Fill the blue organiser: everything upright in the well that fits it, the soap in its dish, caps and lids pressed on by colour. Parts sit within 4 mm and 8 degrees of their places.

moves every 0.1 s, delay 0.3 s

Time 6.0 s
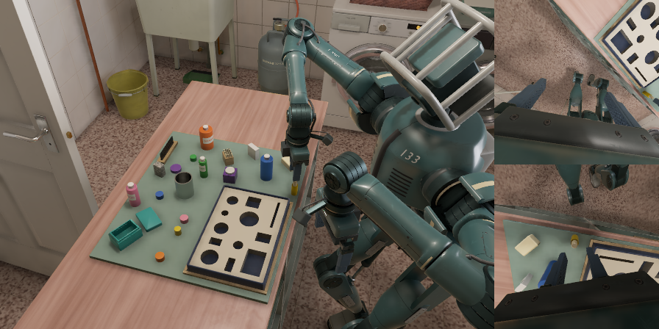C543 R537736488501600500512500401037e538655559 L544689389499600501476499597110e595651335

hold
hold
R500506501e498508500
R500513501500501500500e496515502
R500519501
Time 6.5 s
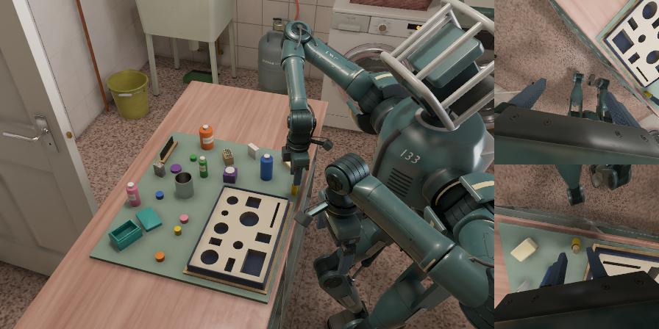C543 R537737489501600500512500401037e537656559 L544689388499600501476499597110e595651335

R500521500
R500518500
R500513500500500500478e496511499
R500507500
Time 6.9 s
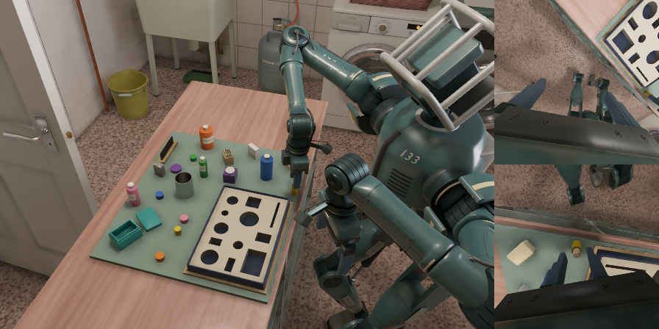C543 R537745489501600501511500401037e535662558 L544689388499600501475499597110e595651335

R500503500
hold
hold
hold
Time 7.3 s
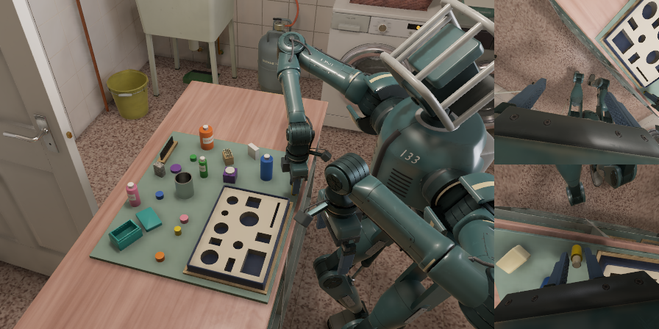C543 R537748489501600501511500401019e533665558 L544689388499600501476499597110e595651335

R500501500500500500495
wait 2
R499491499
R495481498
R485475493500502500500
R474474487500505500500
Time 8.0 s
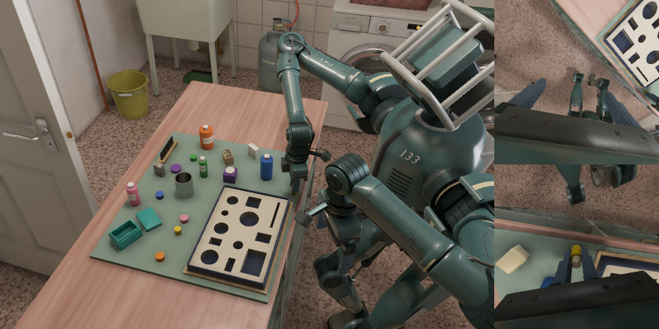C543 R537747489501600501511501401018e534664558 L544689388499600501475499597110e595651335

R465478482500507500500
R459485480500508500500
R456491479500509500500e487492476
R456495479500509500500
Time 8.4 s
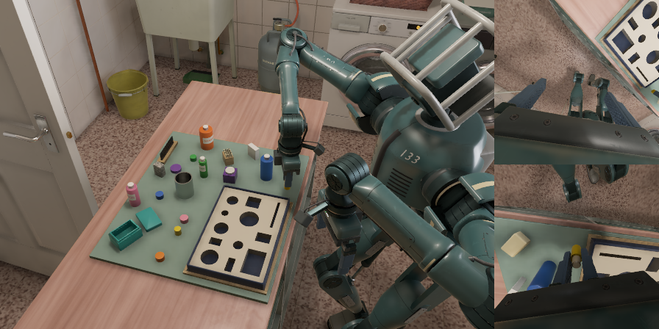C543 R524736483501600501503501400018e533660555 L544689388499600501475499597110e595651335

R456497479500509501500
R455499479500509501500
R455501479500509501500
R456503479500509501500
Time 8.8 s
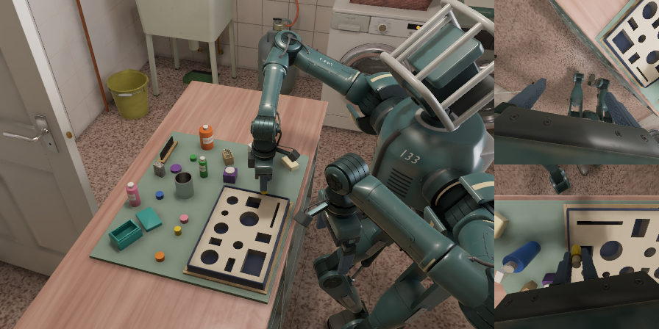C543 R505734473501600501490501401018e527658543 L544689388499600501475499597110e595651335

R461507481500508501500e489507470
R468511485499507500500e491508473
R479514491
R490514496500502501500
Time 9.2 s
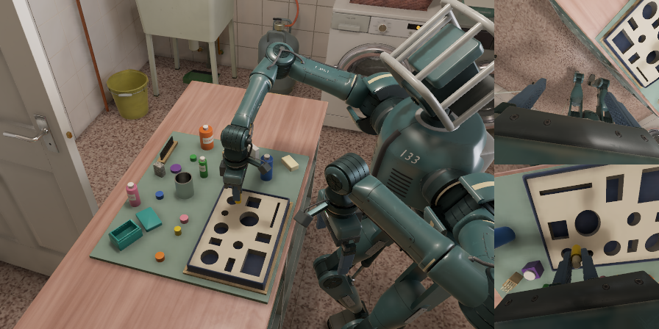C543 R487736465501600501477501403018e521661530 L544689388499600501475499597110e595651335

R497509498
hold
hold
R500500501
